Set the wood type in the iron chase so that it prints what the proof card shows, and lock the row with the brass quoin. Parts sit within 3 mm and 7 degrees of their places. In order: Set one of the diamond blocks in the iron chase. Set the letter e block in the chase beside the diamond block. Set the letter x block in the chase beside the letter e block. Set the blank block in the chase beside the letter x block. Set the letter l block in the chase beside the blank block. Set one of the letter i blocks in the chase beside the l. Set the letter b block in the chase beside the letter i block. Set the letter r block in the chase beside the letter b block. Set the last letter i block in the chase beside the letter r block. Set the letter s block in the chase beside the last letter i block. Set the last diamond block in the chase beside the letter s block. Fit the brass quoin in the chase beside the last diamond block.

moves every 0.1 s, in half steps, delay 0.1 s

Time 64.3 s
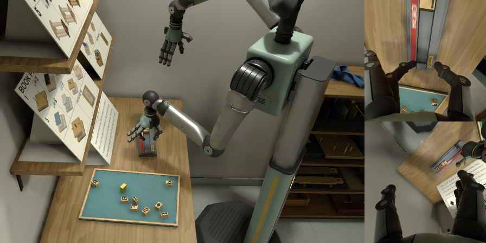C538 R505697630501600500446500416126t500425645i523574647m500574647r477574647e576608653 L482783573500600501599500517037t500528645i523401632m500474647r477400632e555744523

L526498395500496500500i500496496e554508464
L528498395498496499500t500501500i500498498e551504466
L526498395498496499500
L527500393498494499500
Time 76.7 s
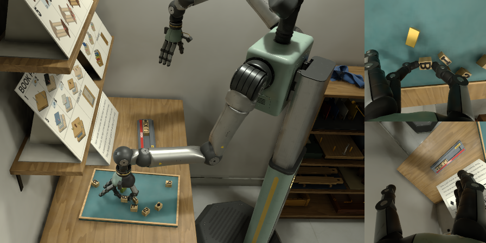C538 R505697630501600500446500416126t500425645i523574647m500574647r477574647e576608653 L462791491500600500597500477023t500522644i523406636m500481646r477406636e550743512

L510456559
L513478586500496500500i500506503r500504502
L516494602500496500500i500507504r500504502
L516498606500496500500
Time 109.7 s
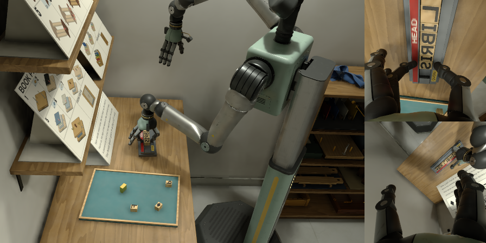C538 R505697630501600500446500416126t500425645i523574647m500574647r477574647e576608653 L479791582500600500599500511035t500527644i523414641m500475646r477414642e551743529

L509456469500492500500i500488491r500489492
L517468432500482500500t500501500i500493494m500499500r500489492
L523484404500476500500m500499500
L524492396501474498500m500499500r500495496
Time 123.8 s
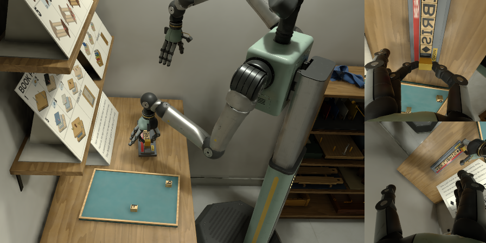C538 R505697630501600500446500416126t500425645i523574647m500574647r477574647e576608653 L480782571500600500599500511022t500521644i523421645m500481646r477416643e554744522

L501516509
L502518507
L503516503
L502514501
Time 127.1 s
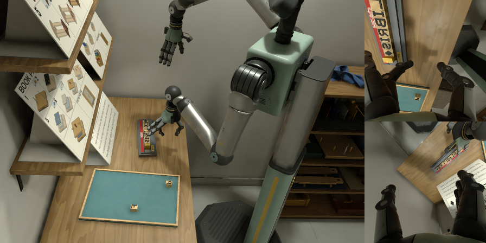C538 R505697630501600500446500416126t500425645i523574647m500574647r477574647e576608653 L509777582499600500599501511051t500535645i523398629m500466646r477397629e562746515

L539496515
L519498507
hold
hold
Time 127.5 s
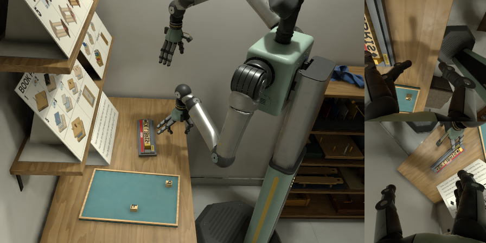C538 R505697630501600500446500416126t500425645i523574647m500574647r477574647e576608653 L518777585500600500599500511058t500539645i523398629m500463646r477397629e563746512

hold
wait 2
L500498500
hold
hold
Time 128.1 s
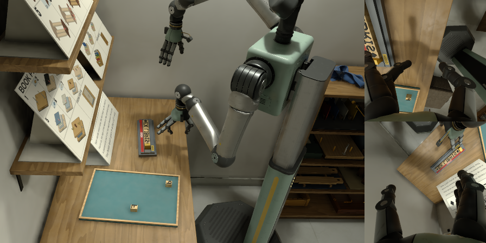C538 R505697630501600500446500416126t500425645i523574647m500574647r477574647e576608653 L518777585500600500599500511058t500539645i523398629m500463646r477397629e563746513

hold
hold
hold
hold
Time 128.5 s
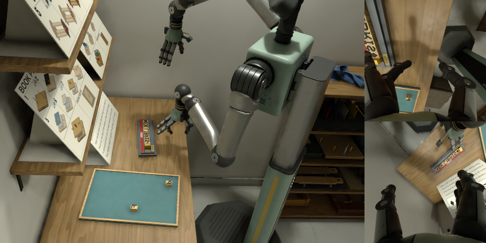C538 R505697630501600500446500416126t500425645i523574647m500574647r477574647e576608653 L518777585500600500599500511058t500539645i523398629m500463646r477397629e563746513

hold
hold
hold
hold
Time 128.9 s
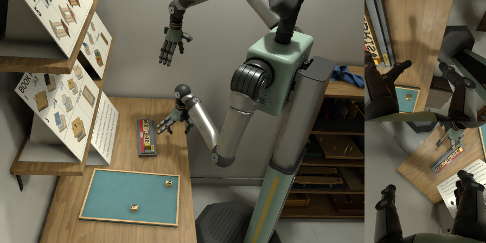C538 R505697630501600500446500416126t500425645i523574647m500574647r477574647e576608653 L518777585500600500599500511058t500539645i523398629m500463646r477397629e563746513

done
